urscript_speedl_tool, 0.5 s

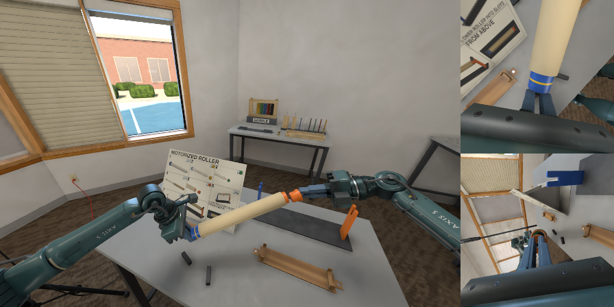R 238 338 386, -89 35 27, 37 93 0, 6. L -133 489 339, 39 92 11, 17 5 -99, 10. Base. Camera 608, 0 45 89, 100 0 0

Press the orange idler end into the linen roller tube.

speedl(in_tool([0.002, 0.000, 0.040, 0.01, 0.01, 0.01]), a=5) # right
rq_move(254) # right
speedl(in_tool([0.000, 0.000, 0.000, 0.00, 0.00, 0.00]), a=5) # left
rq_move(255) # left
set_base([0.000, 0.000, 0.000])
